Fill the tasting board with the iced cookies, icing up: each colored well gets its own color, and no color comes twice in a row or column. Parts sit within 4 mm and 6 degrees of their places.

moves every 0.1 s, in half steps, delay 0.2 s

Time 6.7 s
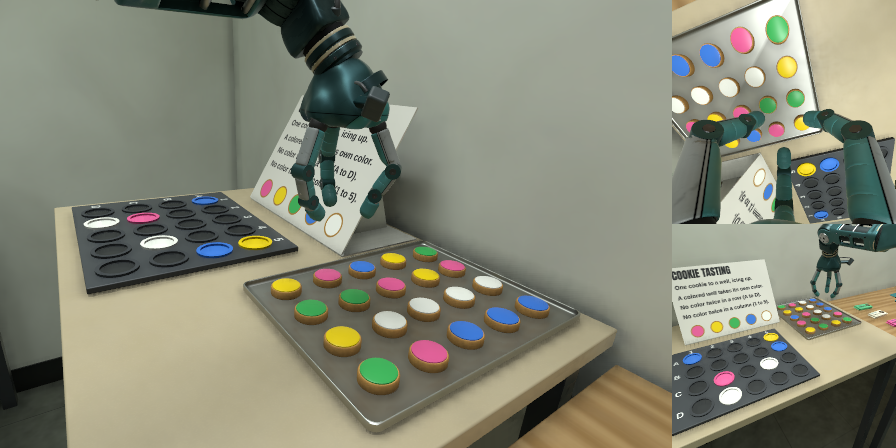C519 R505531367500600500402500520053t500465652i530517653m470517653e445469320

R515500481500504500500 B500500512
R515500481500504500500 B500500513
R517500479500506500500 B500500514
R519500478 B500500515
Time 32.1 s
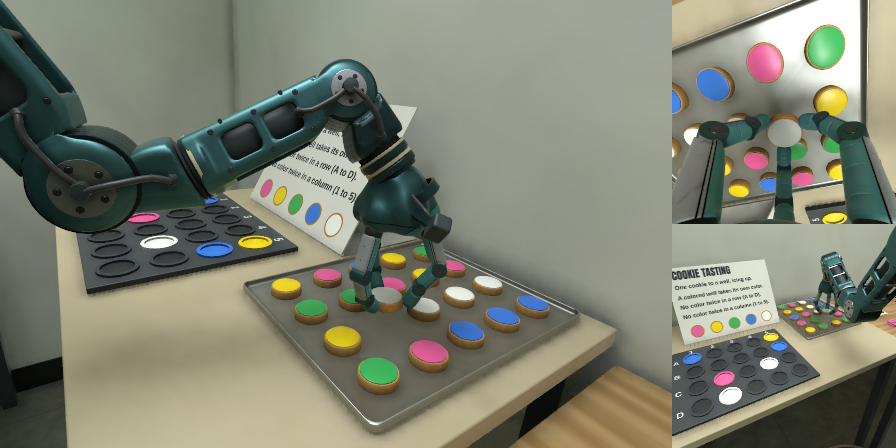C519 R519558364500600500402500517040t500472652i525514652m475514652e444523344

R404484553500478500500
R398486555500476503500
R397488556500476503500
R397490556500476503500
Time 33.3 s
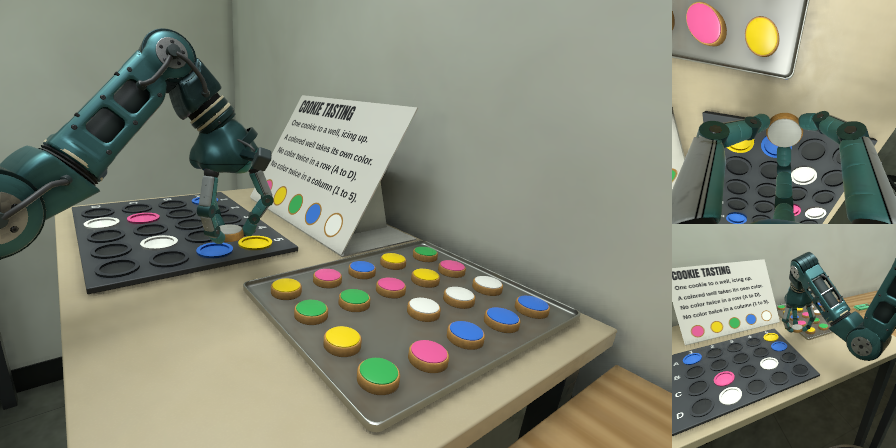C519 R458552397501600500405500468040t500472652i525514652m475514652e414532344

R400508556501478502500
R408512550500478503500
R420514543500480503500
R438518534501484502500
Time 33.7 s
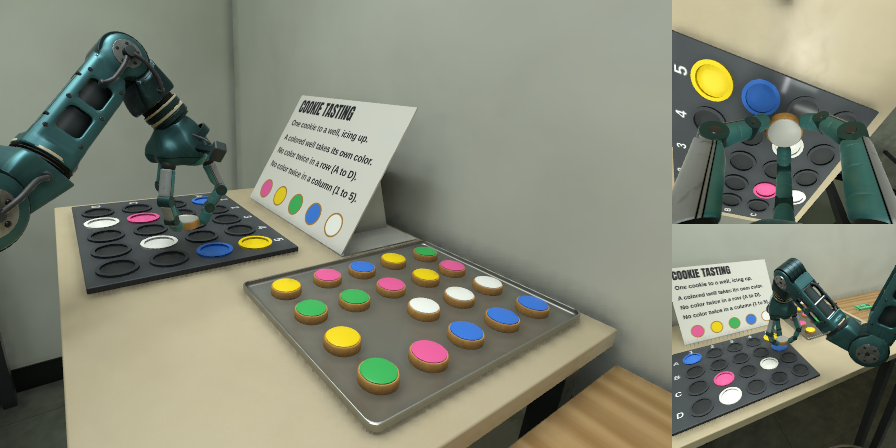C519 R438553408501600500412500453040t500472652i525514652m475514652e409532346

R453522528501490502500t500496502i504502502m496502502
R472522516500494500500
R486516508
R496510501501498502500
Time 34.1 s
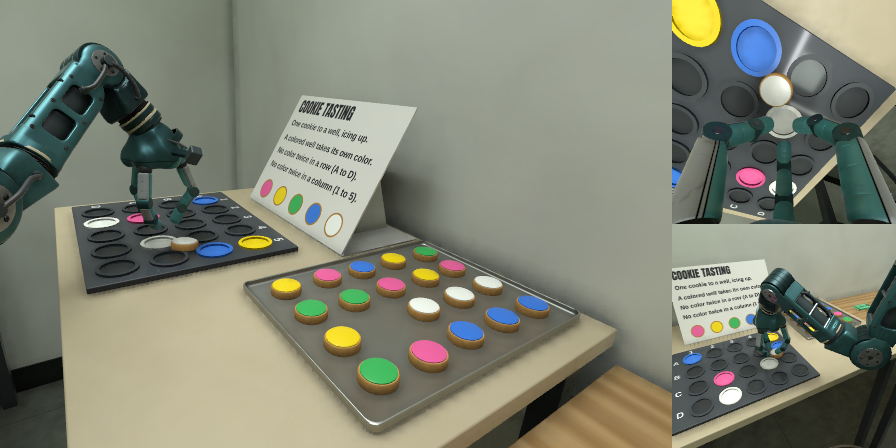C519 R428557413500600500416500446034t500474652i521512651m479512651e406532347

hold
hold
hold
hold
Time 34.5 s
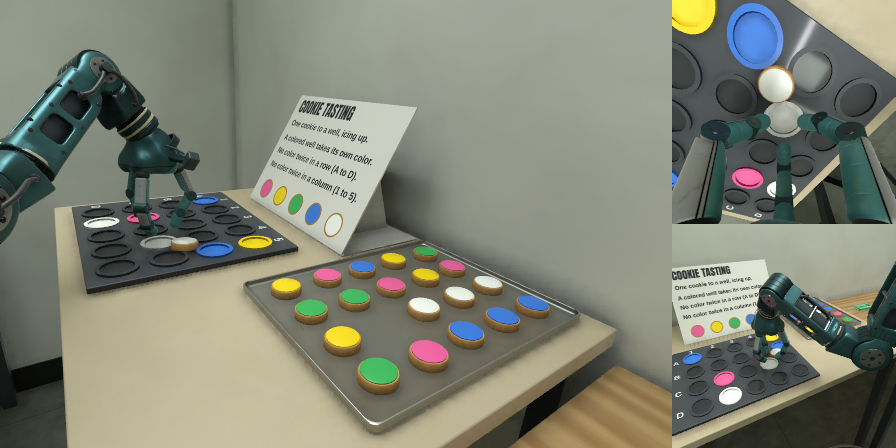C519 R427558413500600500417500445038t500473652i524514652m477514652e406532346

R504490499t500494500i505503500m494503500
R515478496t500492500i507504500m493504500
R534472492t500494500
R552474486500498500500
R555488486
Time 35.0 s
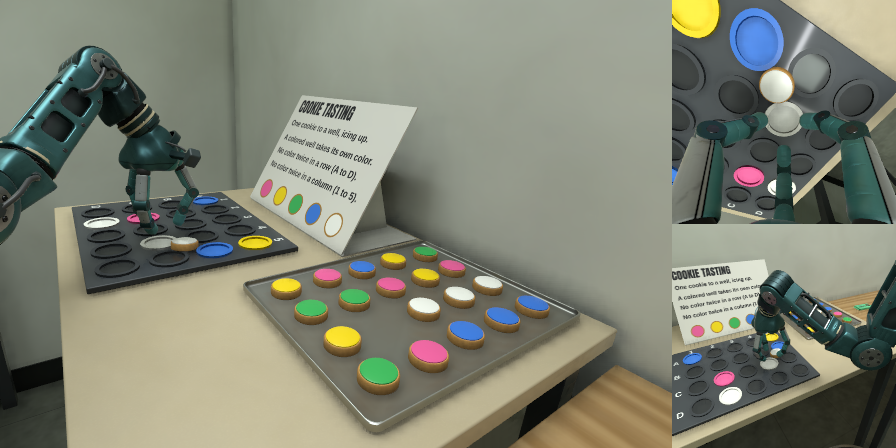C519 R428556413500600500417500445047t500468652i527516652m472516652e407532347

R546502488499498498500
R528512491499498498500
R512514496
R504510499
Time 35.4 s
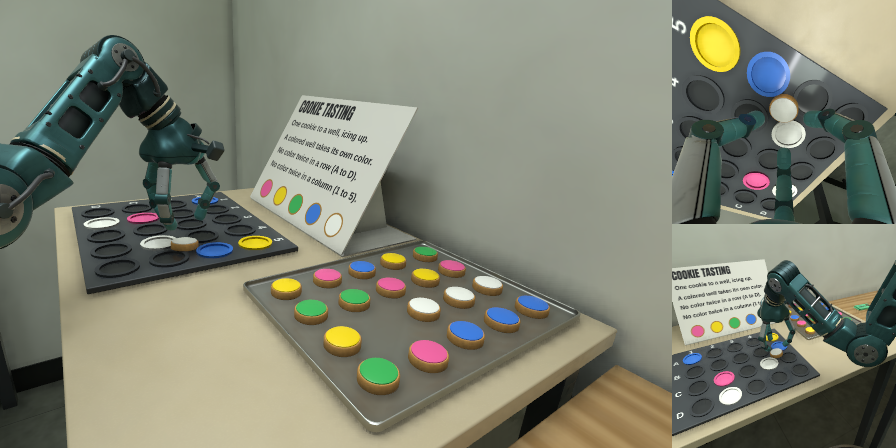C519 R439554410500600500417500444053t500465652i530518652m470518652e410532347

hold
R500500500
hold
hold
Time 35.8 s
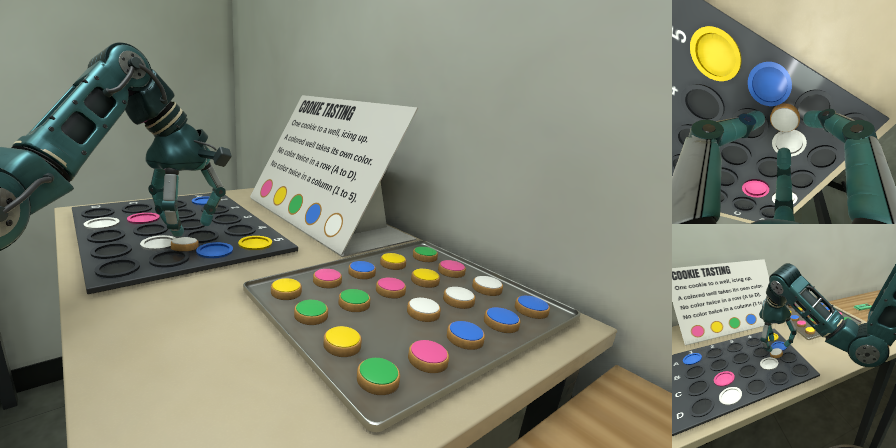C519 R440556410500600500418500443053t500465652i530518652m470518652e410532346

R500510503491496502500
R501518504484492502500
R499518506483492501500
R500514503487494500500
R500516500
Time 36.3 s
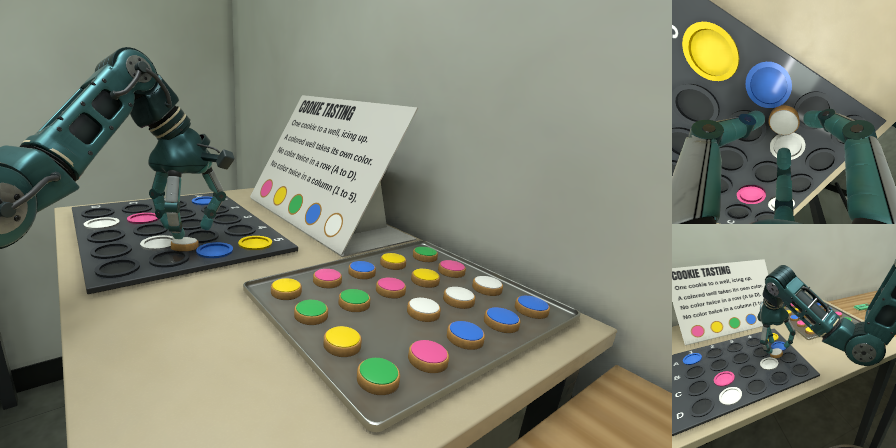C519 R440558410500600492420495440053t500465652i530518652m470518652e410531349

R500518497
R499520496
R502514499t500503500i499499500m502499500
R500510500t500505500i497498500m503498500
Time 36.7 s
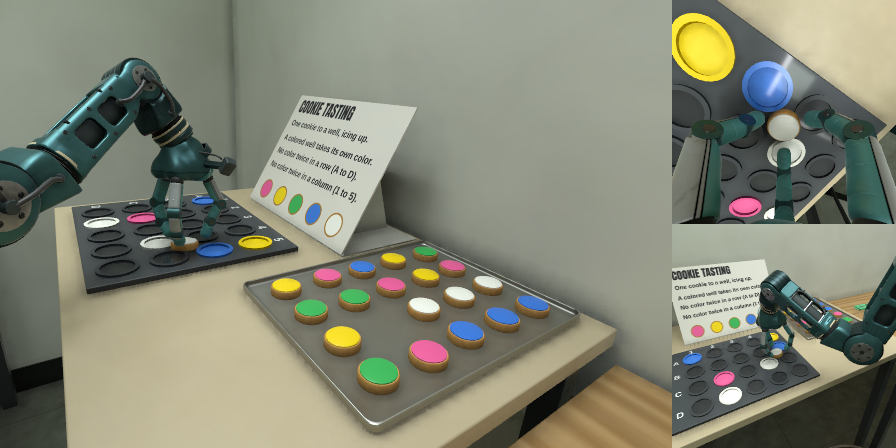C519 R440562410500599489421493439053t500465652i530518652m470518652e410531348

Rt500505500m503498500
Rt500504500i497498500m503498500
Ri497498500m503498500
Ri497498500m503498500
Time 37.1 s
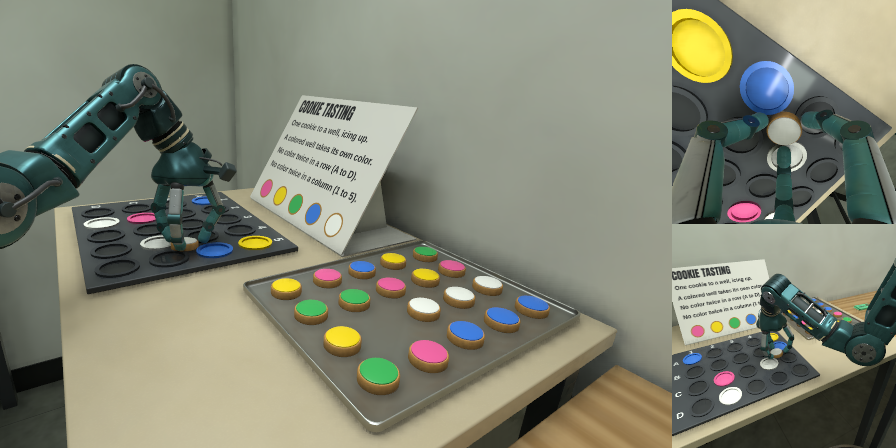C519 R440563410500599489421493439045t500471652i528516652m473516652e410531348

Rt500503499i497498499m503498499
Rt500507498i493496498m507496498
Ri495497498m506497498
R500490500
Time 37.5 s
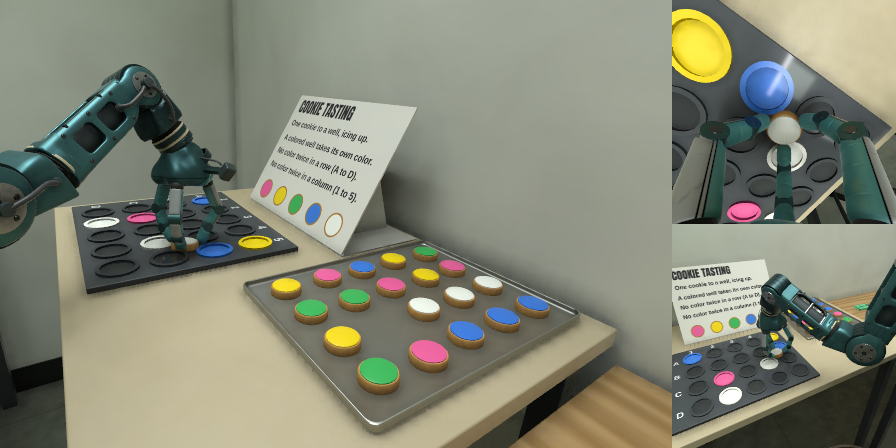C519 R440563410500599489421493439037t500474652i524514651m476514652e410531348

R501482502i496498499m505497498
R501476502507500500500t500501500m503498500
R500476500516500501500t500494502i504502503m496503503
R500480497517500499500
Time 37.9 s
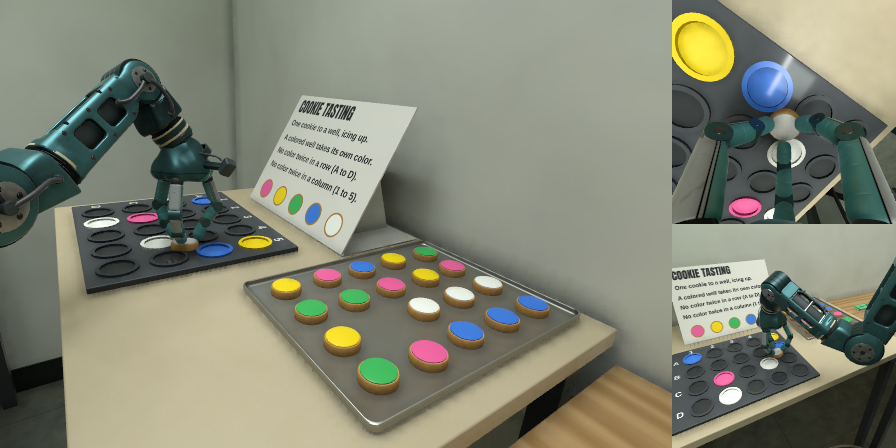C519 R440561410500599489421493439028t500478651i520511650m481511650e410531349

R500486497513500500500m496502501
R500492500507500500500i501501500
hold
hold
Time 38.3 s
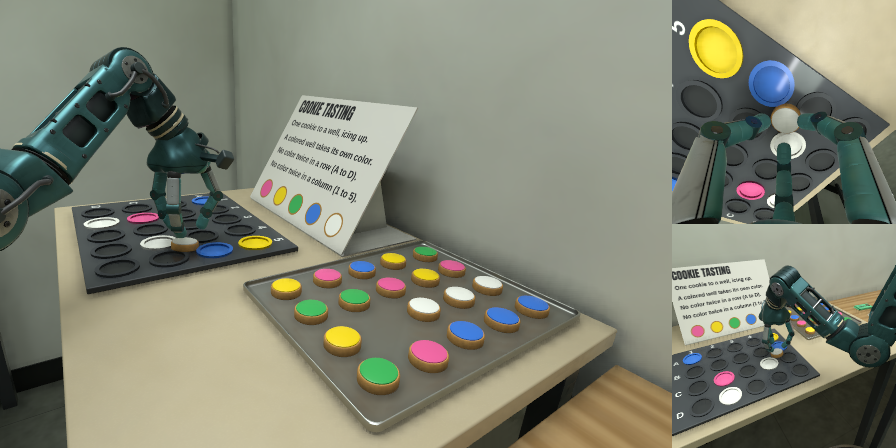C519 R440557410500600500421500439038t500473653i524514653m477514652e409532345

hold
hold
Rt500495500i505503500m495503500
Rt500493500i506504500m493504500
hold
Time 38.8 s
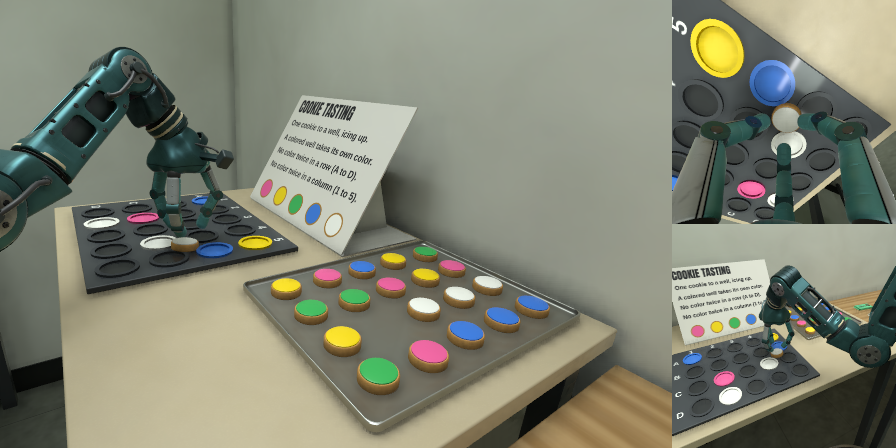C519 R440557410500600500421500439041t500471653i525514652m475514652e409532345

hold
hold
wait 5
R500500500498496501500
R502500499495492504500
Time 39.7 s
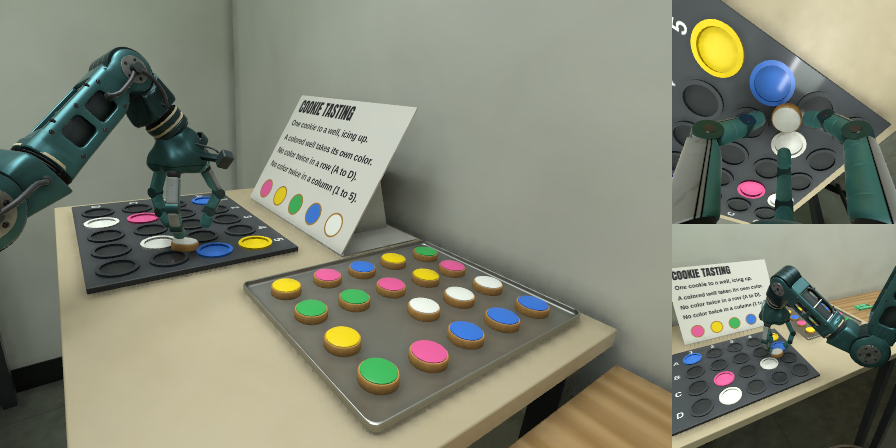C519 R440557411500600500421500439053t500466653i530517652m469518652e409532345

R503502500491488504500
R503502500491486504500
R503500500491486504500
R503500500491488504500
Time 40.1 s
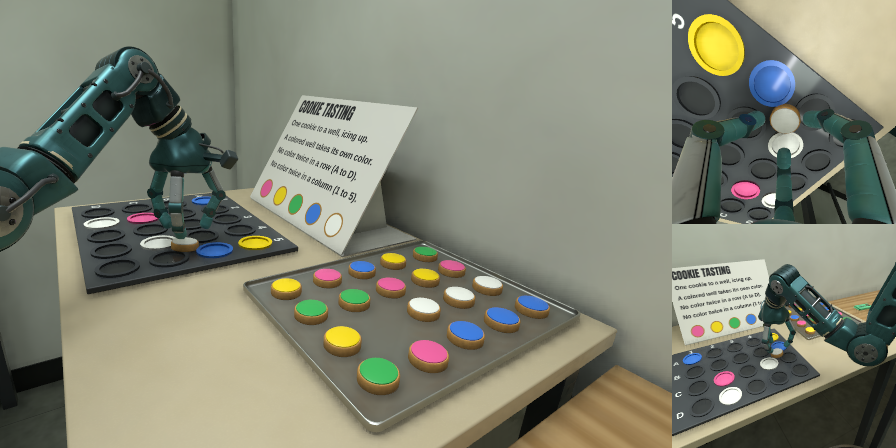C519 R440557410498600496425496434053t500466653i530517652m469518652e410532346

R503500500494492505500
R503500500495494504500
hold
hold
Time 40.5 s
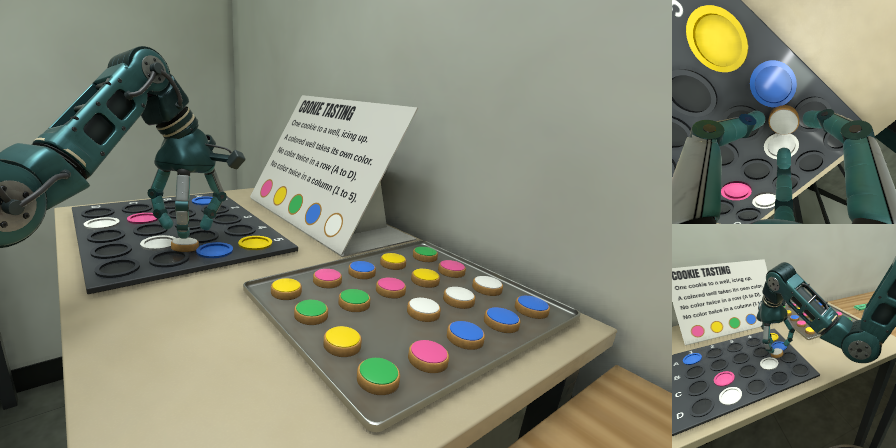C519 R441557410495599490430489429053t500466653i530517652m469518652e412531350

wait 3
R497508500
R497518500
R499522498
R499522498
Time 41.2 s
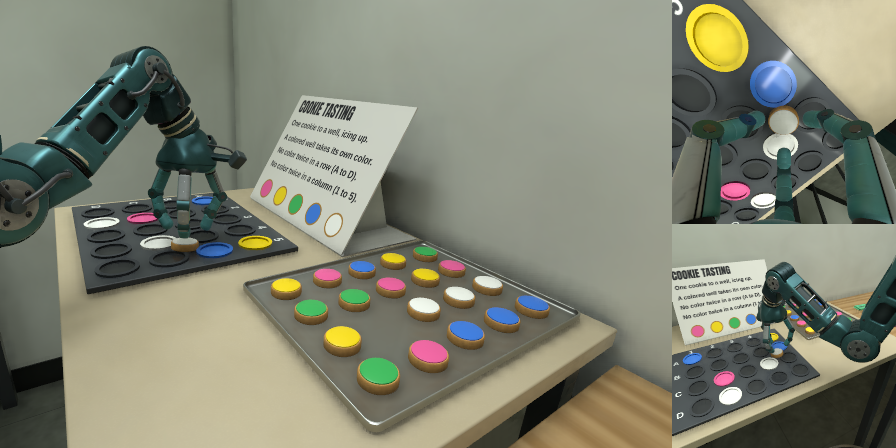C519 R440558410495599489431489429053t500466653i530517652m469518652e412531349

R499518498
R499514498
R500508497
R500504500
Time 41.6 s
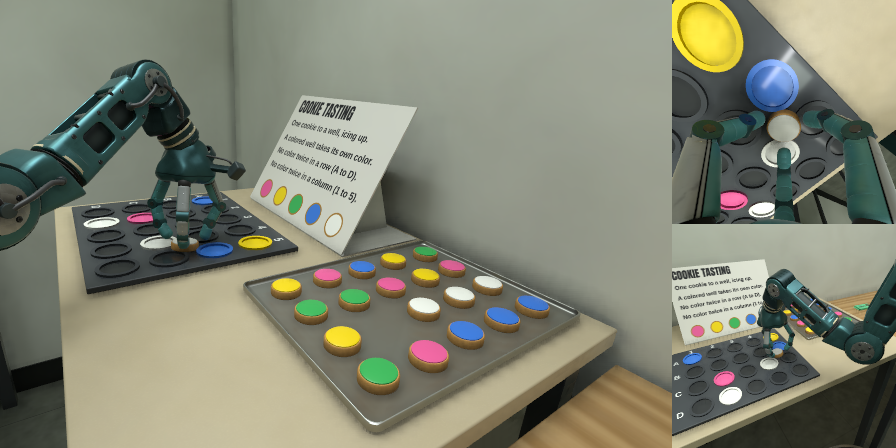C519 R440562410495599489431489429053t500466653i530517652m469518652e411532347

hold
Rt500503500i498499500m502499500
R500500500t500505500i496497500m504498500
Rt500505500
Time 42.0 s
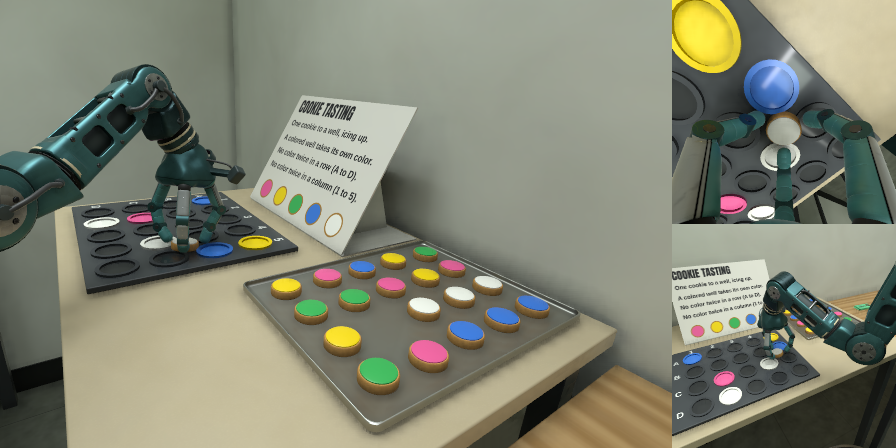C519 R440563410495599489431489429053t500466653i530517652m469518652e411532347

Rt500504500i496498500m504498500
Rm501499500
Rt500505498i494496498m506497498
Rt500506498i493496498m507496498
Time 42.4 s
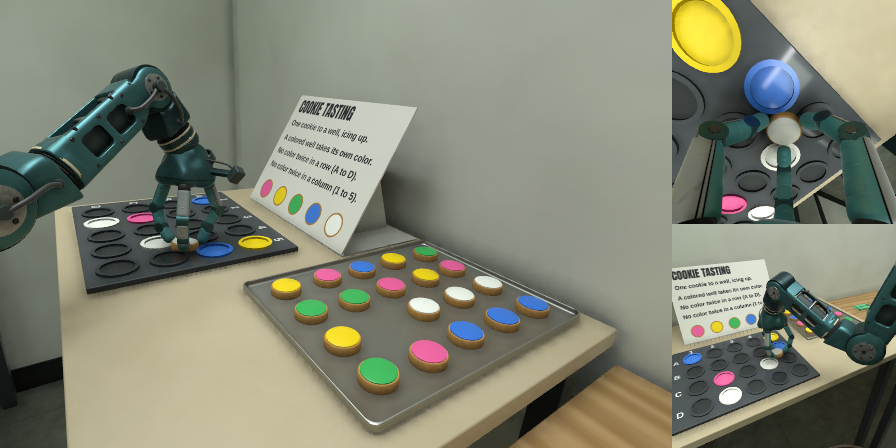C519 R440563410495599489431489429042t500471653i525515652m474515652e411532347

Rt500506498
R500502500i494497498
Rm503498499
Rt500504499
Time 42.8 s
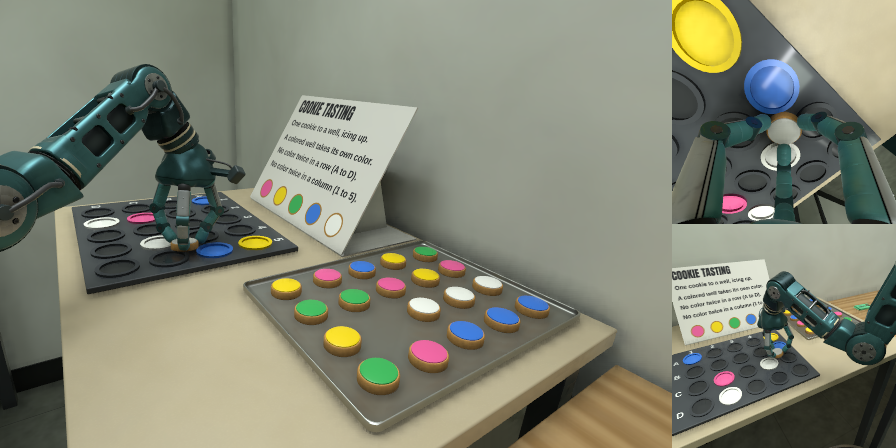C519 R440563410495599489431489429036t500474652i523513652m477513651e411532347

hold
R500500500t500503499i496497498m502499499
R500492500i497498499m501499500
R501482502502500499500t500502499i498498499m501500500
R501476502508498497500m501499500
R499476498515498493500t500496501i503502501m498501501
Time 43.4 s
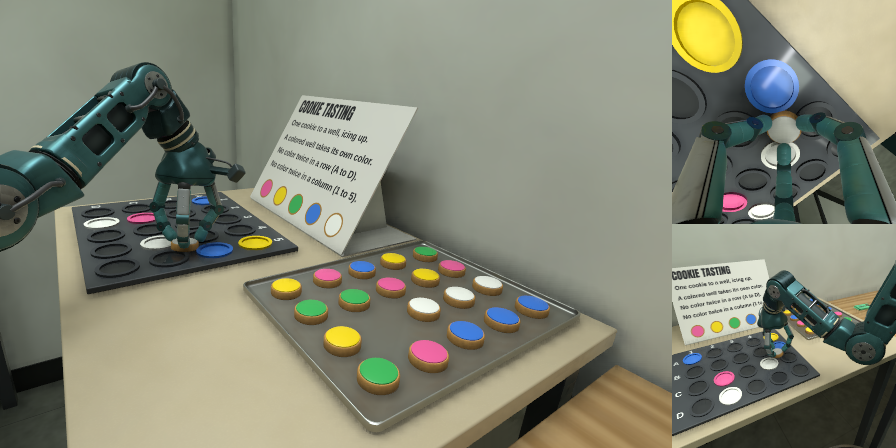C519 R440561410495599490431489429033t500476651i521512651m478513651e411531347

R499480496515500493500
R500486497511500494500t500497501
R500494500506500498500
hold
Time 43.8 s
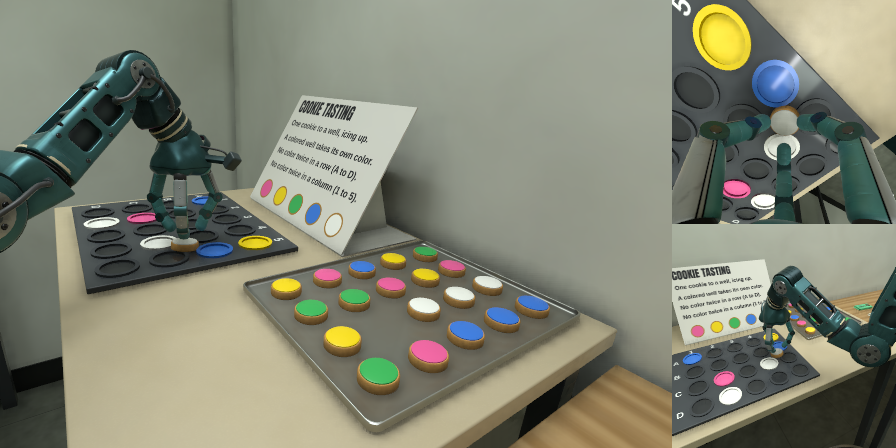C519 R440557410500600499431499428038t500472652i523513652m476514652e410532344

hold
hold
hold
Rt500497500i504502500m497502500
Rt500493500i507504500m494504500
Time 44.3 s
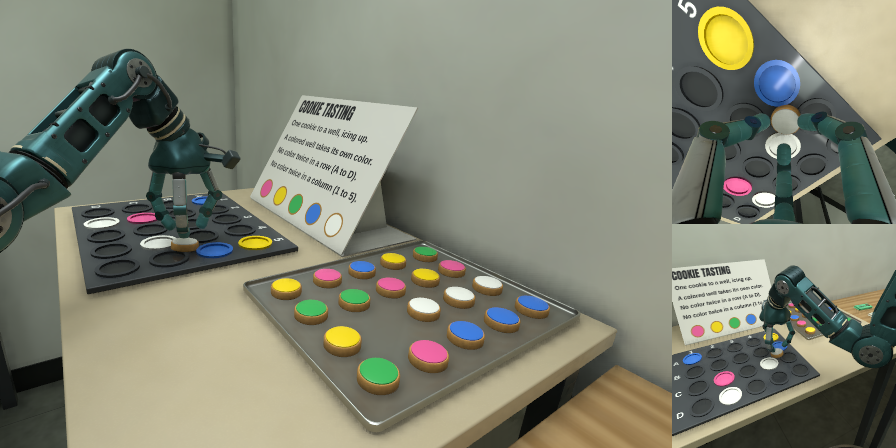C519 R440557410500600500431500428039t500472652i524514652m476514652e410532343

hold
hold
hold
hold
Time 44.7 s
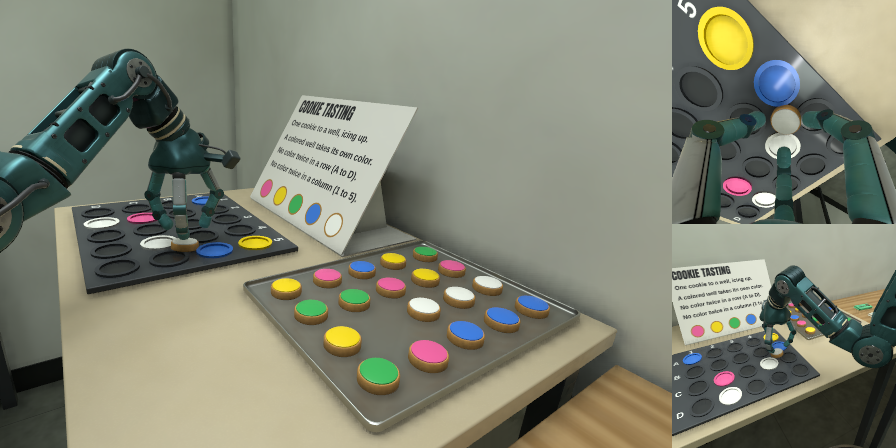C519 R440557410500600500431500428052t500466652i530517652m471517652e410532343

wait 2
R502490499
R500482497
R500480497
R499486498
R499492498499500498500
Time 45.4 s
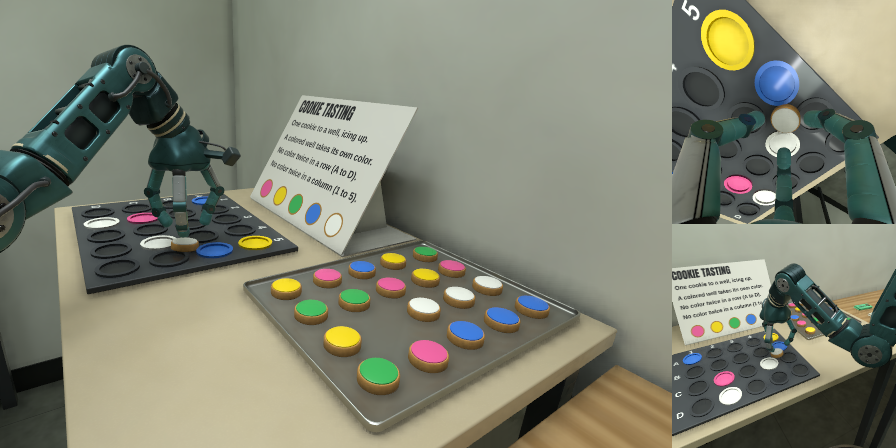C519 R440555410500600500431500428053t500465652i531518652m470517652e410532344

hold
hold
hold
Rt500497501i502501501m498501501
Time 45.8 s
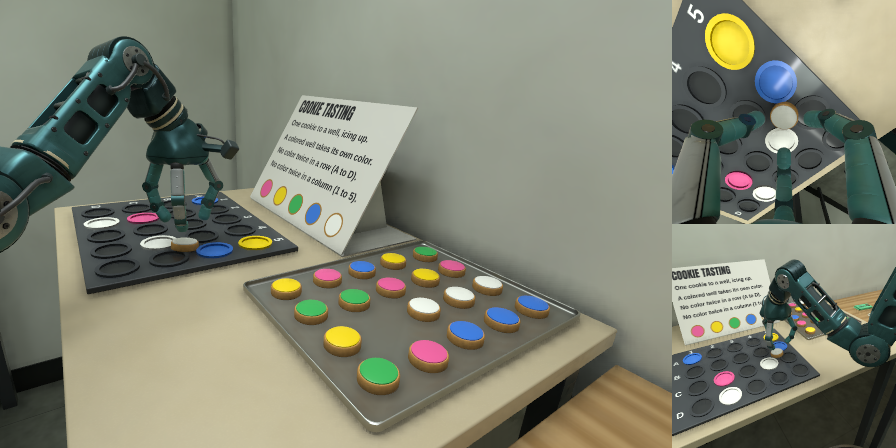C519 R440553409500600500431500428053t500465652i531518652m470517652e410532345

Rt500486504i512507504m488507504
Rt500468504i527516504m472516504
Rt500463501i536521500m464521500
Rt500468496i530517496m470517496
Rt500481496
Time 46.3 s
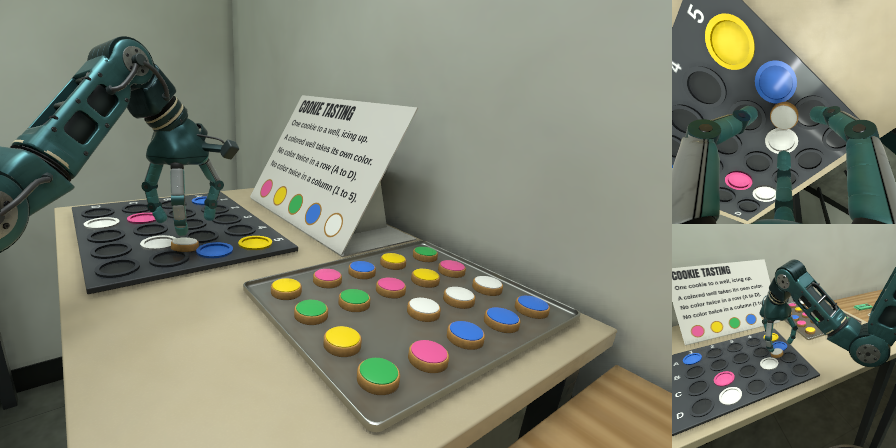C519 R440553409500600500431500428099t500441657i550529657m450529657e410532345

hold
hold
hold
Rt500505500i498499500m501499500
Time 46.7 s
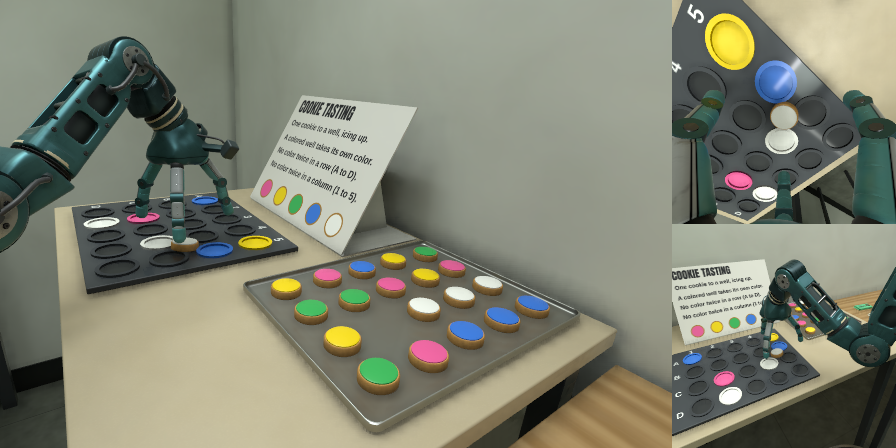C519 R440553409500600500431500428148t500416653i573542653m428542653e410532345

R501500502t500513500i493496500m506496500
Ri490494500m510494500
Rt500509500i490494500m509495500
Rt500505500i490495500m509495500
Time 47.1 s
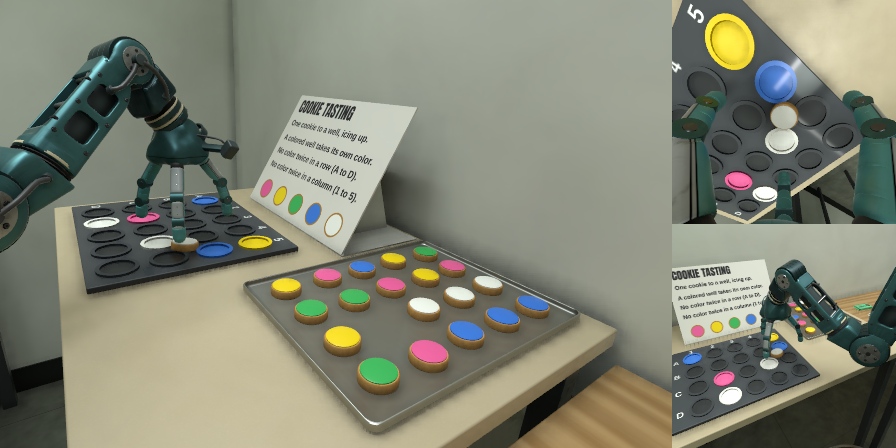C519 R440553410500600500431500428143t500422653i570540653m430540653e410532345

Rt500505500i490494500m509495500
Rt500505500i490494500m509495500
Rt500506500i490494500m509495500
Rt500507500i490494500m509495500
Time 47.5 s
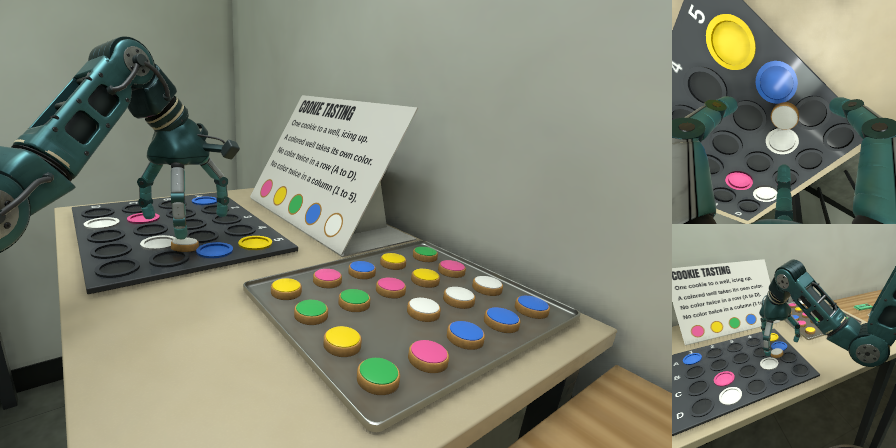C519 R440553410500600500431500428113t500433653i555532653m444532653e410532345

Rt500508500i490494500m509495500
Rt500508500i490494498m510494500
R499502498t500508499i490494492m510494497
R499504498t500508499i490494488m510494492
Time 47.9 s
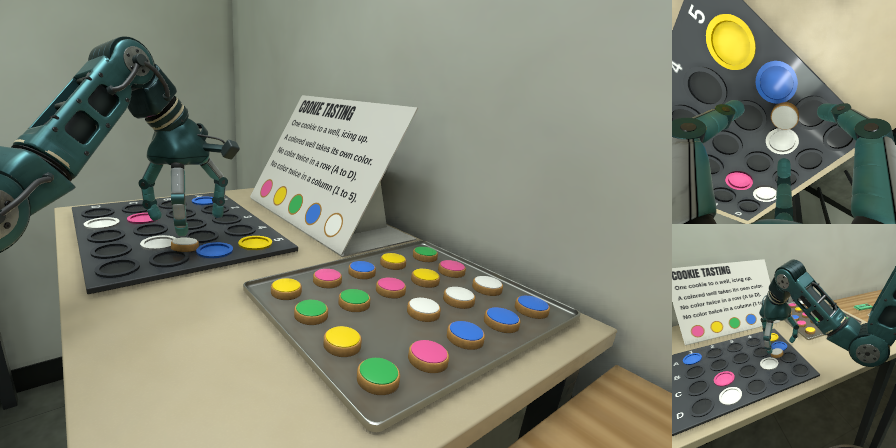C519 R440553410500600500431500428093t500441653i544525653m453527653e410532345

R499504498t500509499i495497493m510494487
R500504500t500512494i497498494m504498493
R500506500t500512490m503498494
Rt500506493
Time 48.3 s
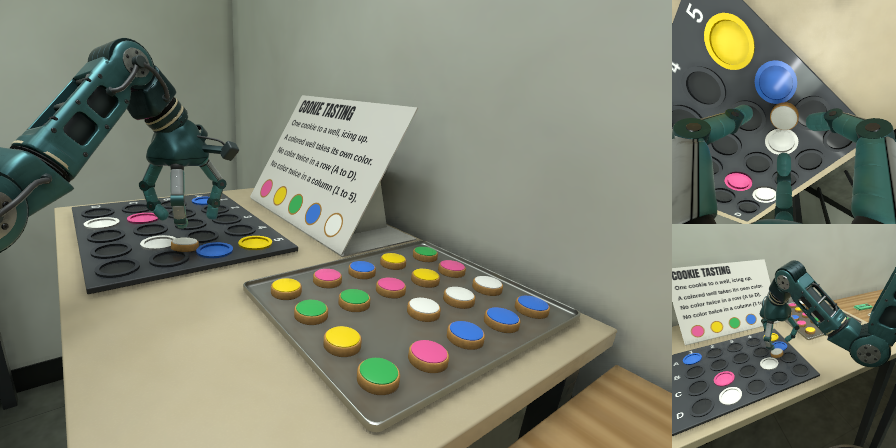C519 R440554409500600500431500428063t500453652i531518642m469518643e410532344

R500504500t500504494
R500504500t500503498i499499499m501499500
R500506500t500502501i496497498m504498498
R500506500t500500499i501500500m499500500
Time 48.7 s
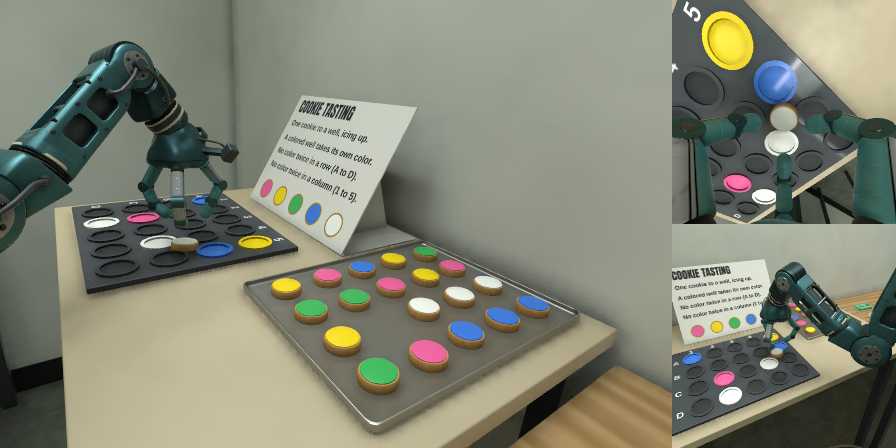C519 R440555409500600500431500428053t500464642i530517639m471517639e410532344

Rt500500498i501501501
Rt500501497m498501501
hold
Rt500500499
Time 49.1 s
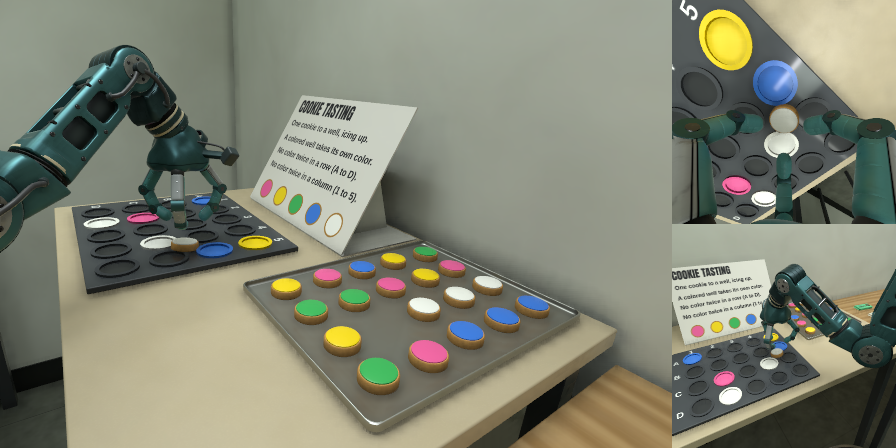C519 R440556409500600500431500428052t500466639i529517639m470517639e410532343

hold
R500502500
R501510502497500502500
R501516502491500504500
R502522503489500506500
R502522503488500504500
R501520502491502504500
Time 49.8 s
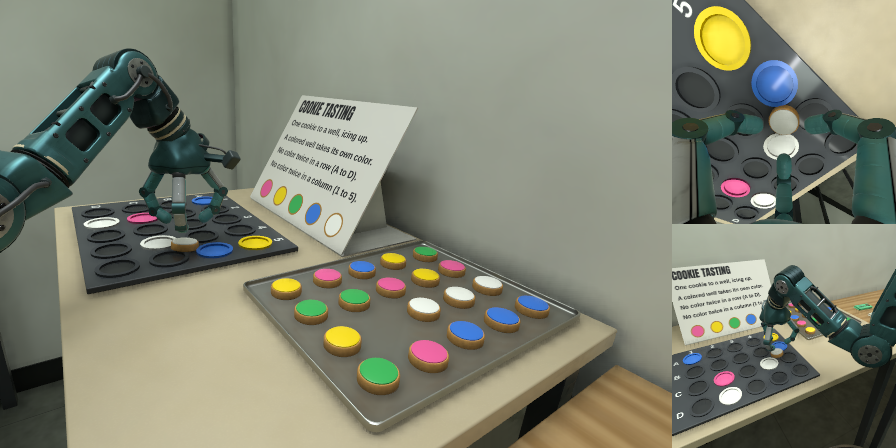C519 R440558410498600496431496428052t500466639i529517639m470517639e410532345

R500516500492500503500
R499520498
R499522498
R500522497
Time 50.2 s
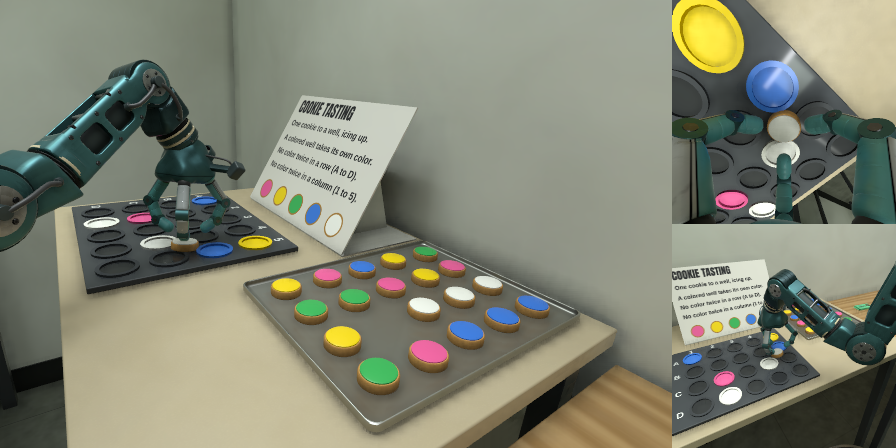C519 R440562410495599489431489428052t500466639i529517639m470517639e411532347

R500516497
R499514498
R499510498
R500506500
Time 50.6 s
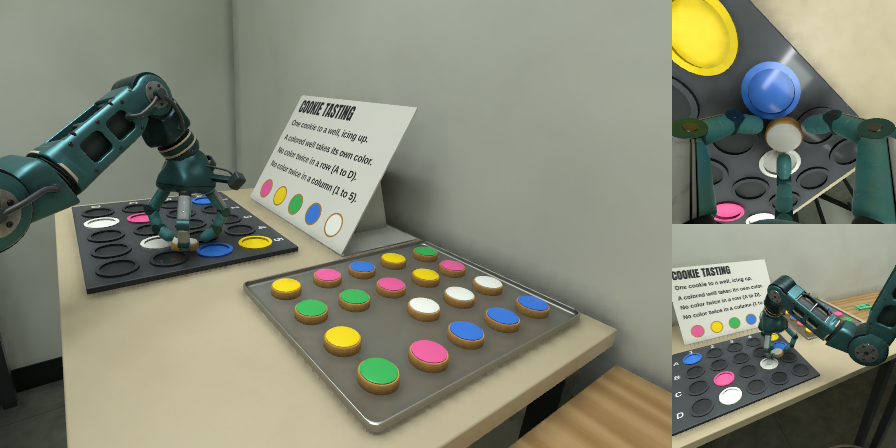C519 R440566409496599489431489428052t500465639i529517639m470517639e410532345

R500502500t500505497i497498497m504498497
R500504500t500510497i492495497m509495497
Rt500501500i499499500m502499500
Rt500499500i498499499m502499499
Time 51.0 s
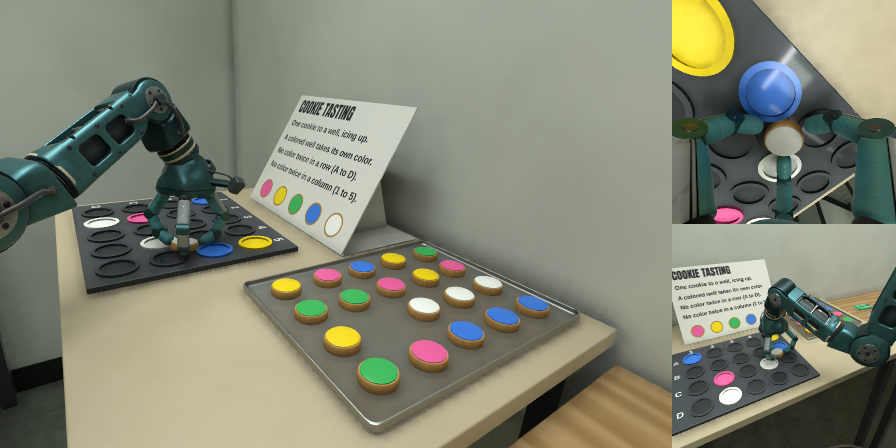C519 R440568409496599489431489428047t500469637i528516638m472516638e410532345

Rt500499500i498499499m504498498
Rt500502499i495497496m506497496
Rt500506497i494496496m507496496
Ri494497497m507496497
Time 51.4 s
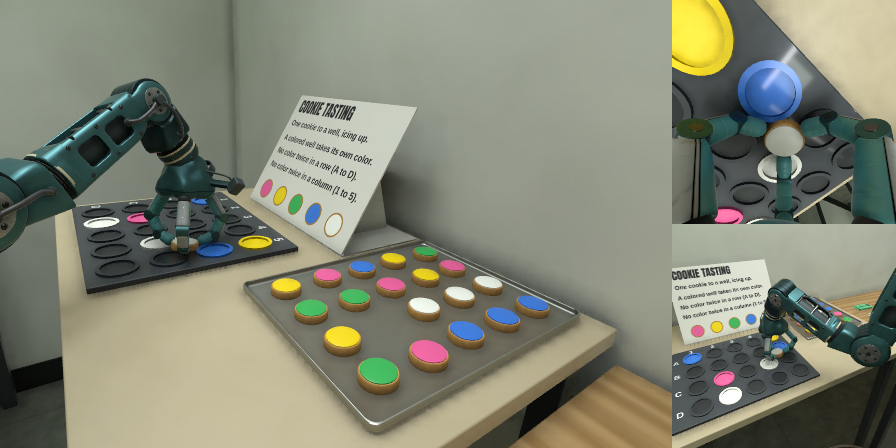C519 R440568409496599489431489428043t500470637i525514637m474515637e410532344

Rt500504498
hold
Rt500503499
hold
